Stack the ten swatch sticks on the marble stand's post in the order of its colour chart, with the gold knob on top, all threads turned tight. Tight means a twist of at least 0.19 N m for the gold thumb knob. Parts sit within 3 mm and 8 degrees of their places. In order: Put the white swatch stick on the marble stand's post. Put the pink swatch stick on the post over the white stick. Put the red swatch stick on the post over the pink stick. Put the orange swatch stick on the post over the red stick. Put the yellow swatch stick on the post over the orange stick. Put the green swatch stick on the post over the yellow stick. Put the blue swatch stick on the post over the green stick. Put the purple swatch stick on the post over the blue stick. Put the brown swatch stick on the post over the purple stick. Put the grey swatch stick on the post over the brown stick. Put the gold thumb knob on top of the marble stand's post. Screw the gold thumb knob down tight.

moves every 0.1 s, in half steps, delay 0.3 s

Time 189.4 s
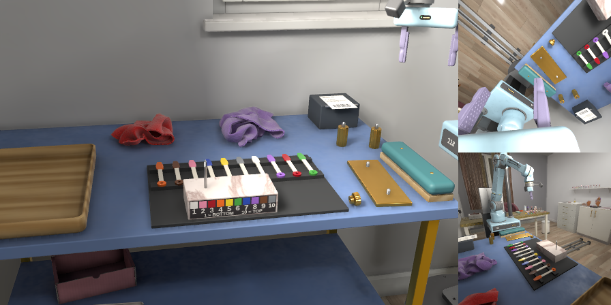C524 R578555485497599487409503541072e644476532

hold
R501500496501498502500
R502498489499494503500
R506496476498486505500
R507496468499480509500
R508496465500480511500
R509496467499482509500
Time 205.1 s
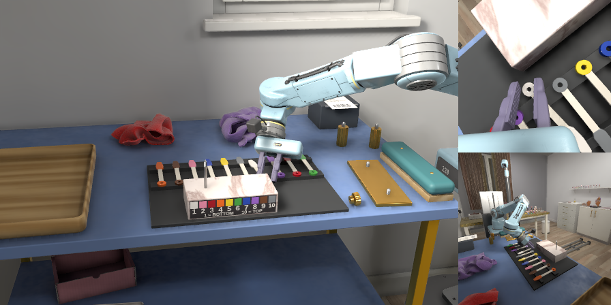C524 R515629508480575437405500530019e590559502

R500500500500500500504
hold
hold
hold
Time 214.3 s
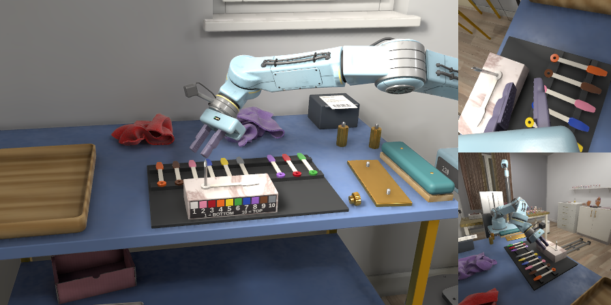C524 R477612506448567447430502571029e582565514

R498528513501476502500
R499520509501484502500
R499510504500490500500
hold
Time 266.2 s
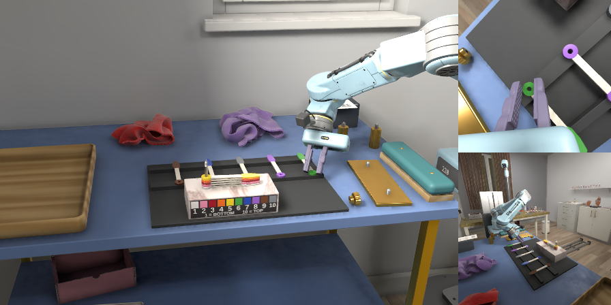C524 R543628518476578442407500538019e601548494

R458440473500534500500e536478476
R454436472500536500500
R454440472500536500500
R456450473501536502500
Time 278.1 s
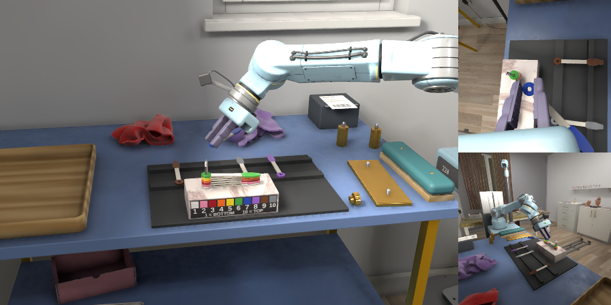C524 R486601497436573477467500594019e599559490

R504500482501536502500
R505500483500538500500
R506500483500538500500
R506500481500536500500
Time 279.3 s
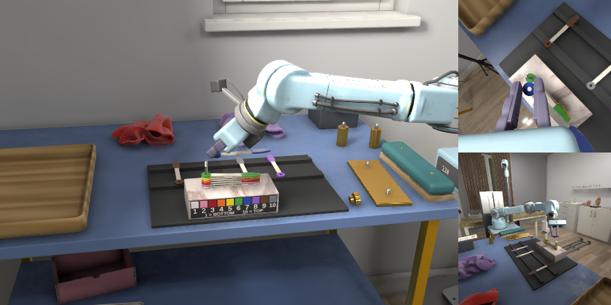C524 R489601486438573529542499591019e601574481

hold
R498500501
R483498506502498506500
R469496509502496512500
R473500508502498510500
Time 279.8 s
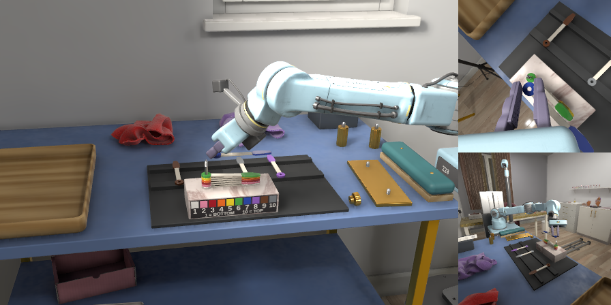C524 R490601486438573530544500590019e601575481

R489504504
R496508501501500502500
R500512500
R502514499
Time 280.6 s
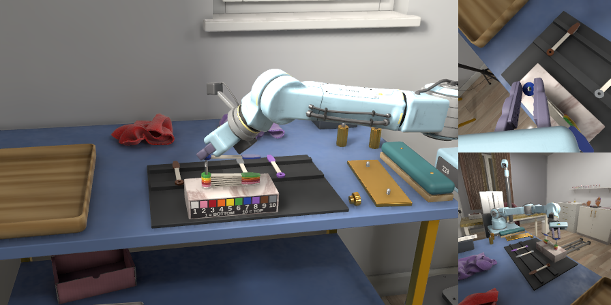C524 R485604487433568530543502590019e599579483

R500530500496498499500
R499522503
R501512502
hold
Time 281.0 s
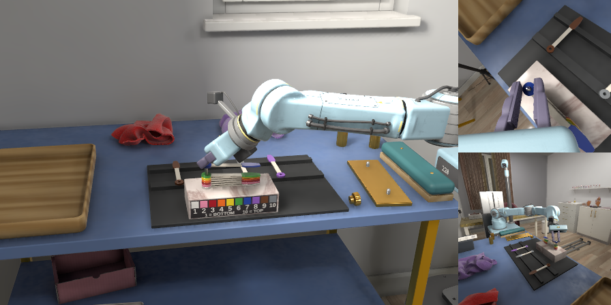C524 R485609487433568529543503590019e600582482

hold
hold
R501500502500502500510
hold
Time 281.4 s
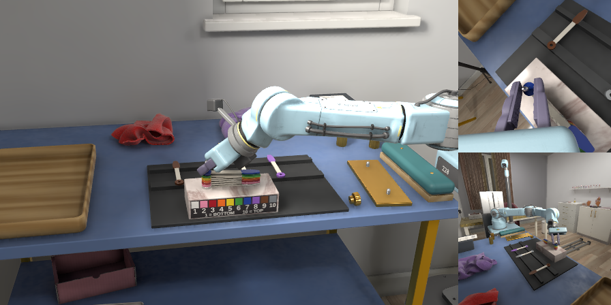C524 R485611487433569528542504591019e600582481

hold
R500498500
R501498502
R501498504
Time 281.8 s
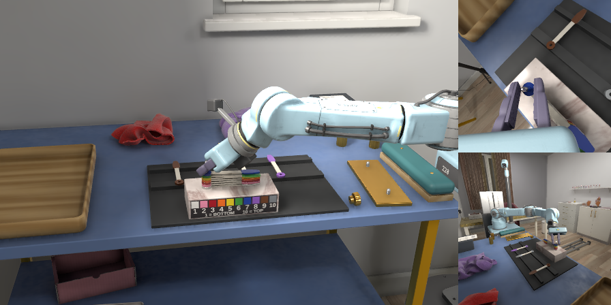C524 R485612488433569529543504590029e600582481

R503490503500498500500
R504478501499494498500
R507466495499486498500
R512462491502474499500e522468484
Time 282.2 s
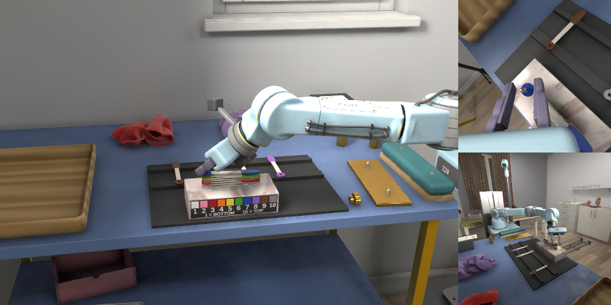C524 R485611488433569529543504590029e600582481

R518468496501468497500
R524480506501464497500
R527494520501464497500e527458486
R531506527503464497500e524460491
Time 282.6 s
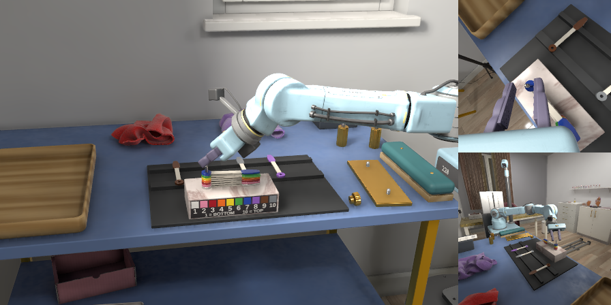C524 R487604487430569519530503595029e604574478

R531512533503462497500e517456500
R534514534503462497500e511456507
R533514533504462499500e504460511
R533514533504462499500
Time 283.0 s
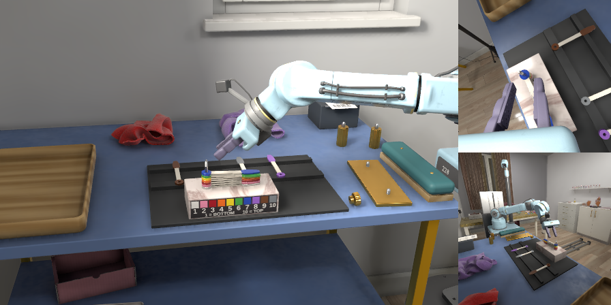C524 R493604491429571501503502600029e610565476

R534512534503462497500
R531514533503464497500
R533514533501464497500
R535516532501462497500
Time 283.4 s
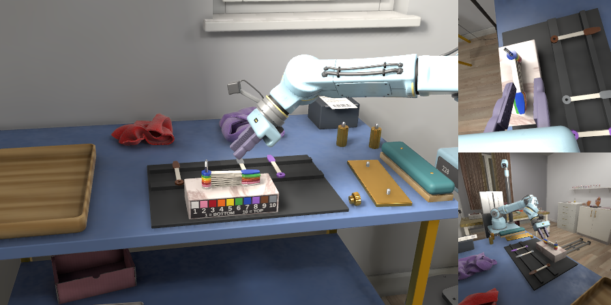C524 R501606499432571483475500597029e610556479

R534516530503462497500
R534520528503464497500
R533522526501464497500e476492532
R533524526501464497500e474496533
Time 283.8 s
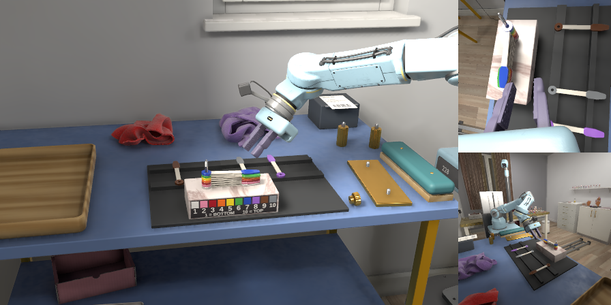C524 R508610506441573466450499586029e607551486

R533524526502464495500e474496535
R533522526502462495500e473498536
R532524524503462497500
R532524524501466497500
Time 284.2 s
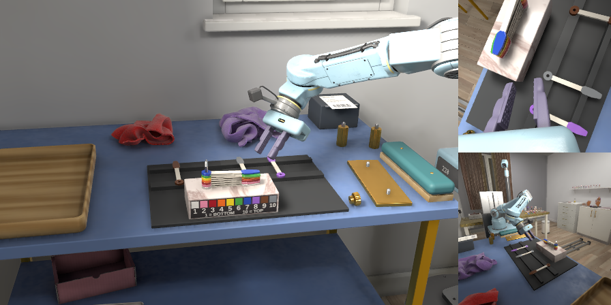C524 R515614511453574453428499570029e602549493

R529522521501472497500
R519514517501478497500
R512508509501486497500
R504504505
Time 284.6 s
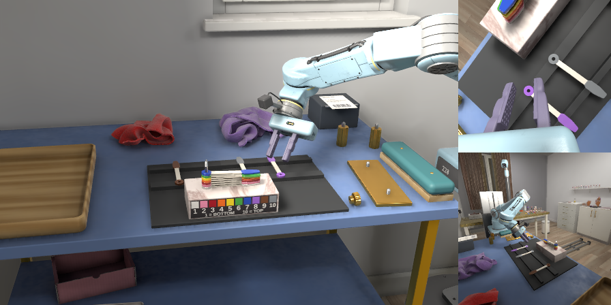C524 R522619517468576443412500548029e597549499

hold
R500500500500500500500
hold
R498508494
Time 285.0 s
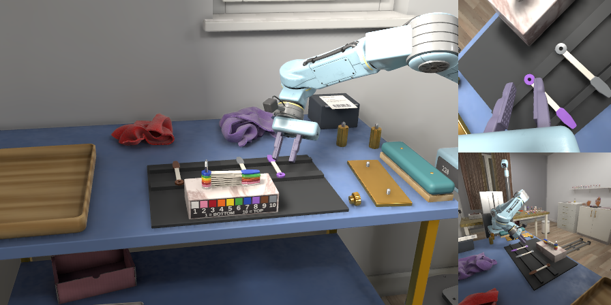C524 R524621518474577441409500541029e595550501

R493520488
R492530484
R493534488
R499528492
R504514494
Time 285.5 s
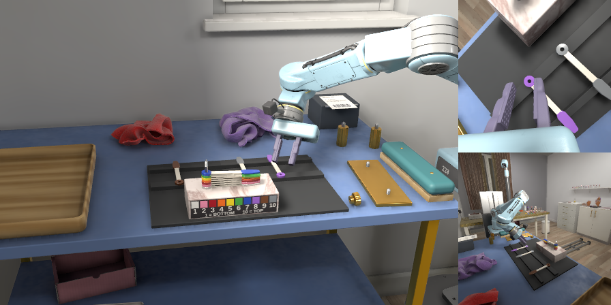C524 R524623517474577441409500540029e595551501

R506506498
R502502499
hold
R500500500500500500485
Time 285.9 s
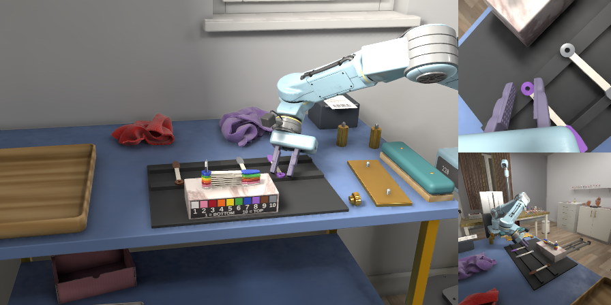C524 R524628515474577441409500541029e594554499

hold
hold
hold
hold
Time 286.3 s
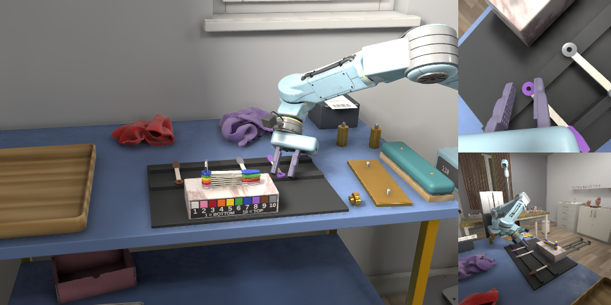C524 R524629515474577441409500541024e594554499

R500500500500500500493
R500500500500500500504
hold
hold
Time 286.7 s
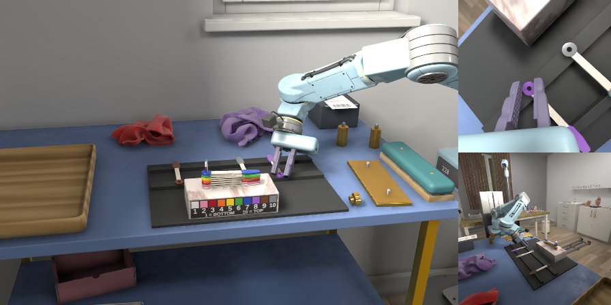C524 R524629515474577441409500541019e594554499

hold
hold
R497482499500502500500
R494462496500506500500
R487448488500516500500e524476485
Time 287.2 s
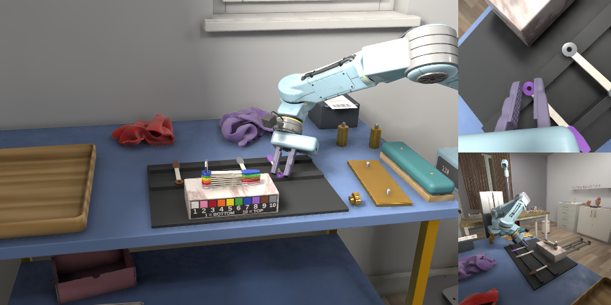C524 R524629515474577441409500541019e594554499

R478442480500528500500
R472438476500534500500
R470436475501536502500
R470442475501538502500
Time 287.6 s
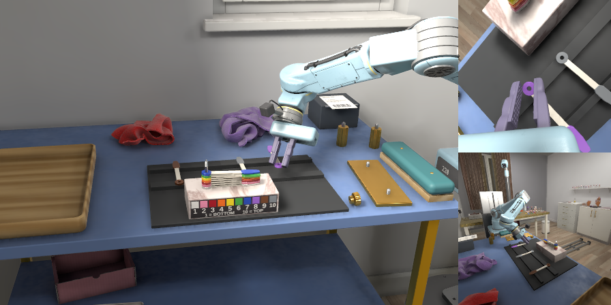C524 R521619513468577445414501551019e599549496

R471450474500538500500
R470458477500536500500
R470468475501536502500
R472482476501536502500e519520465
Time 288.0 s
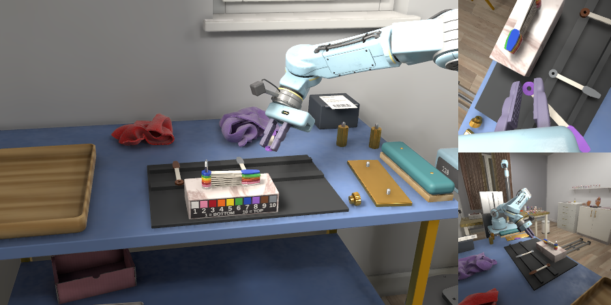C524 R514606507454577456431500573019e606545491

R472488476500538500500e515528465
R472494476500536500500e512532468
R472500476500536500500
R472502476500536500500
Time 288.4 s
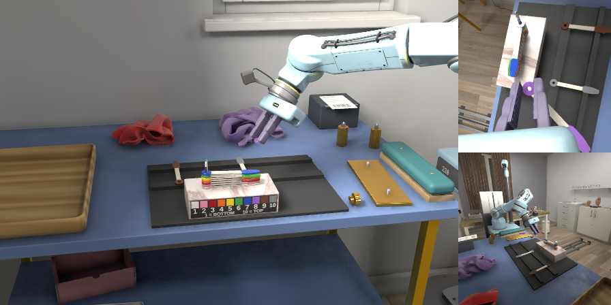C524 R508601502443577470454500589019e610549484

R473500478500536500500
R475500477500536500500
R475500477500538500500
R474500475501538502500
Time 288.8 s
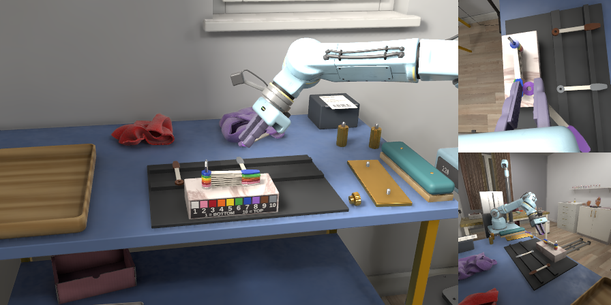C524 R502601497438577487480500598019e611556479

R475500477501536502500
R475502477500536500500
R473500478500536500500
R475500477500536500500
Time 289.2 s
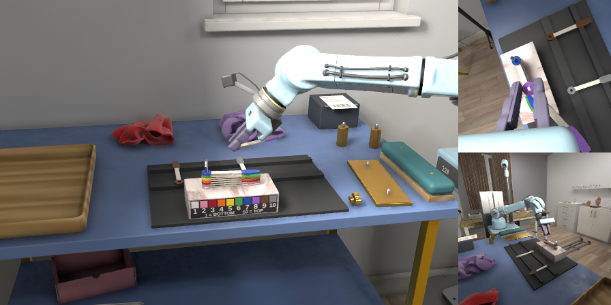C524 R496601492436577505507500600019e610564477

R480502480500534500500
R484500485498526501500
R488500490498518501500
R494500496
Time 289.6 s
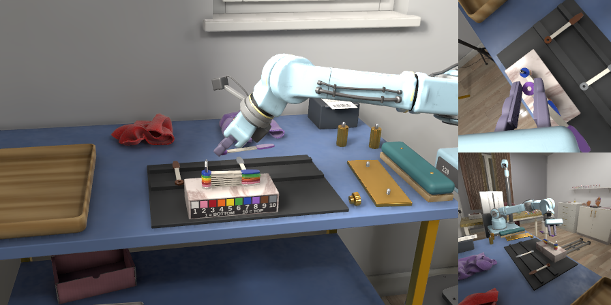C524 R491601487440577522533499594019e603571480

R499500496500504500500
hold
hold
R483500506501496508500
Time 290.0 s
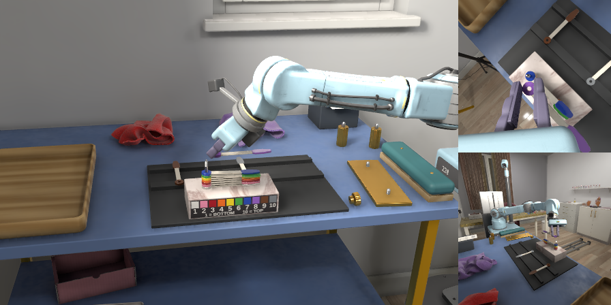C524 R490601486442577526541500591019e599573484

R467500510501494515500
R473504508500496511500
R488506502500498506500
R497508499
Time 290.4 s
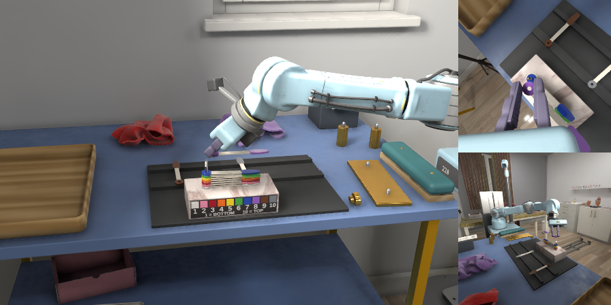C524 R486601487437574526539501592019e598574484

R500510500
R500512500
R502516499
R502528499
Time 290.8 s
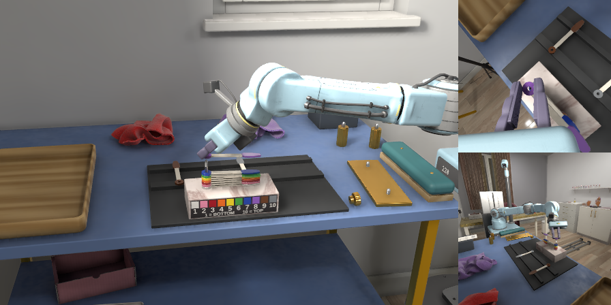C524 R485603487435572525539502592019e598576484

R502538499
R501534502497500499500
R499516504496500501500
R499504504496500501500
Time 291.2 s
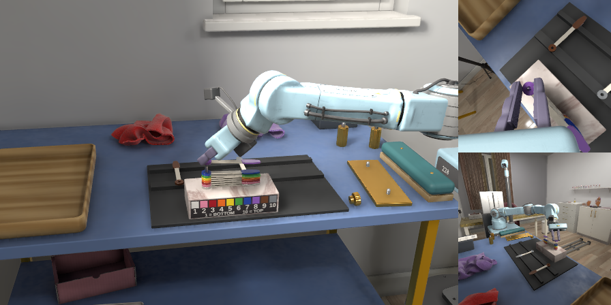C524 R485608487435572525539503592019e599579483

hold
hold
R501500502500502500510
R501500502500502500509
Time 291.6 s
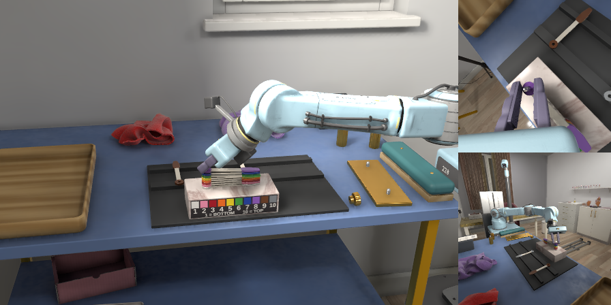C524 R485610487434572523538505592019e599580482

hold
hold
hold
R501498504
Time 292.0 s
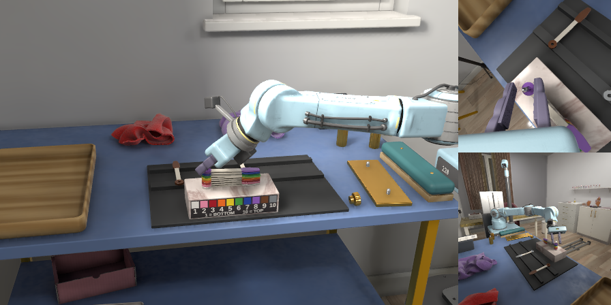C524 R485610487434572524539505592028e599580482

R502496506500498500500
R503484503500496500500
R506472498500492500500
R509462495501482502500
R509462495499472504500
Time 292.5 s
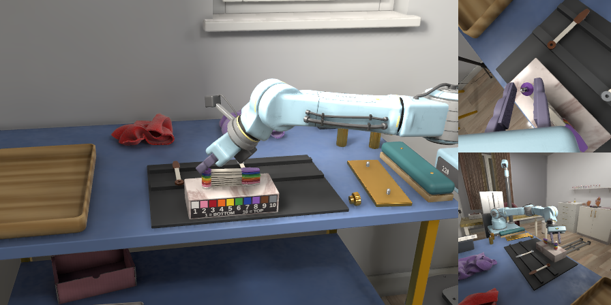C524 R485610488434572523538505592028e599580482

R496472506498466507500e515470494
R483488519500464506500
R474500529500464506500
R472500529500464506500
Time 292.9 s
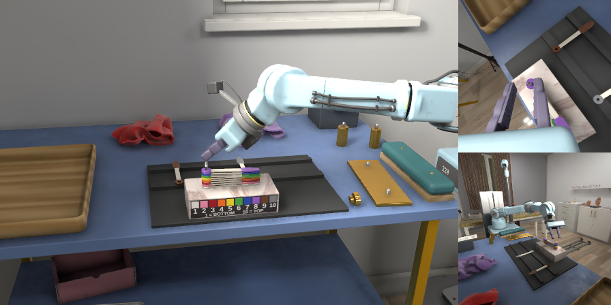C524 R486602488429570510520507598028e603572480

R471500530500464506500
R472500527500464506500
R474502527500464506500
R474506527500464506500
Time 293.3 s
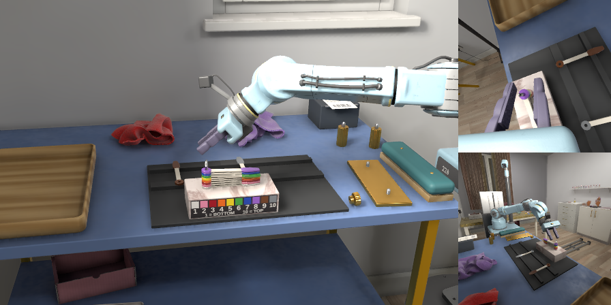C524 R480602494426566490493507600028e599567486

R478512527500464506500
R479520525500464506500
R479530525500464506500
R480536522500464506500
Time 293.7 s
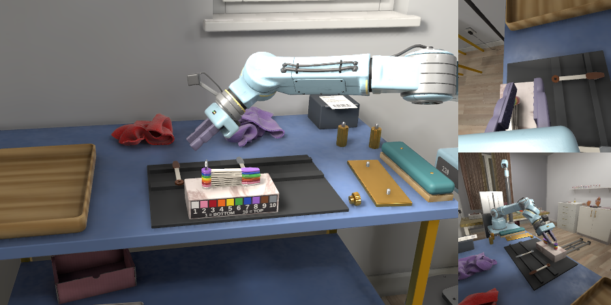C524 R475603500428563471467505594028e591564498

R484542521498464507500
R486548520498464507500
R487552522500466506500
R488548519499468504500
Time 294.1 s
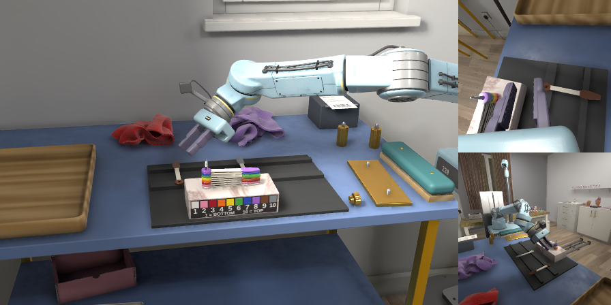C524 R471610504435559452443503582028e583569511

R490536514499474504500
R494524513499482503500
R498512505
R499504503500498500500
